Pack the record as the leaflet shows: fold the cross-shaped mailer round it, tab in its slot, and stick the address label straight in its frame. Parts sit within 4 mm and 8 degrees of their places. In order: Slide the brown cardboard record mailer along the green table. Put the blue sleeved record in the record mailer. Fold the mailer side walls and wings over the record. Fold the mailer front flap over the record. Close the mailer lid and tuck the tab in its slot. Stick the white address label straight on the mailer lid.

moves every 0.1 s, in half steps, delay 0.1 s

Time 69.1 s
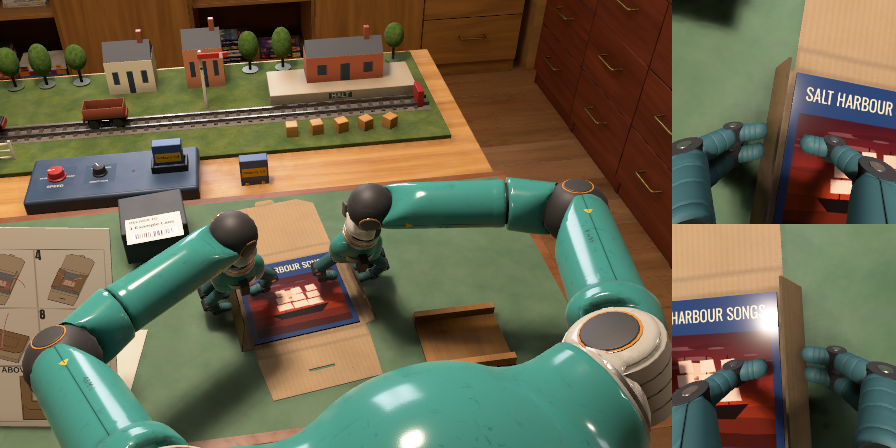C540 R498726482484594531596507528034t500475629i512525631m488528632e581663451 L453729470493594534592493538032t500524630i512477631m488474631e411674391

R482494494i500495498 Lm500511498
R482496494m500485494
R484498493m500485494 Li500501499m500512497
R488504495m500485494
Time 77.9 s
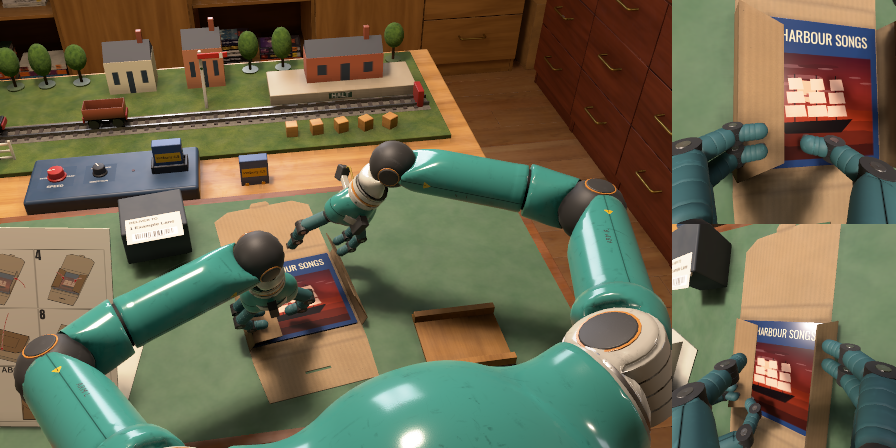C540 R485708485448584516581542541086t500448645i512551647m488552647e586663450 L470725455503593536596487524031t500525630i512477630m488477631e409676388

R475488492499498508500t500497500i500503500m500506500
R475494492498498504500t500492500i500508500m500511499
R475500492500500500500t500490500i500510500m500513499
R475508492502502496500t500489500m500514498
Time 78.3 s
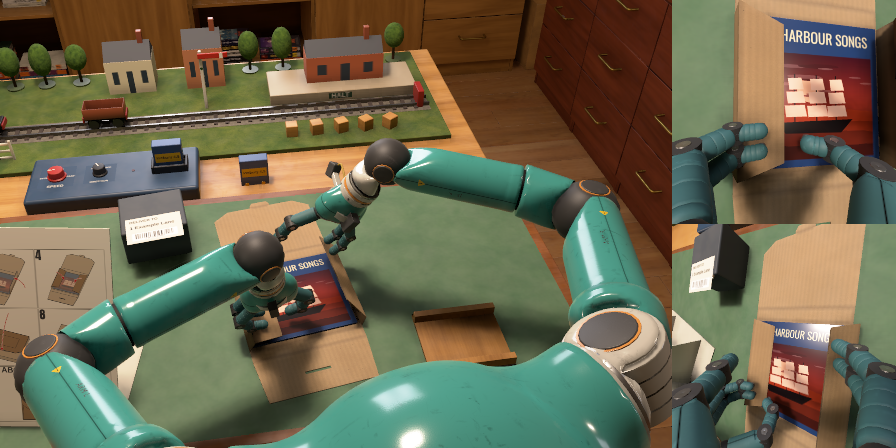C540 R480706483443581514578547542107t500438646i512561647m488565646e584663450 L470725455503593536596487524031t500525630i512477630m488476631e409676388

R475516492502502490500t500493500m500510499
R479520497503504487500
R480524498504506486500m500500501
R483528499506508482500m500497501 L497500500
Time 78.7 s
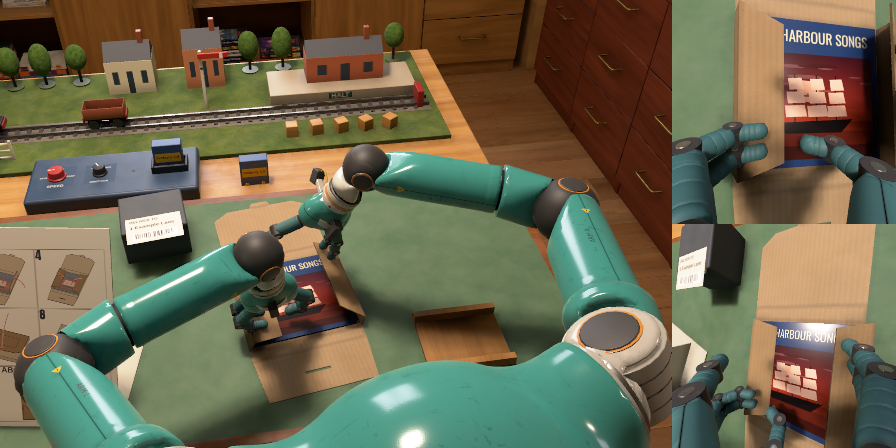C540 R475709482450585517582540541126t500429646i512570647m488578645e577663451 L470725455503593536596487524031t500525630i512477630m488476631e409676388

R487528500506508479500m500495501 L494500500500500497500
R490526501506508479500m500495501 L493500498
R494524502506508482500m500495501 L493500498502500499500
R498520504504506486500m500496500 L492500499502500499500
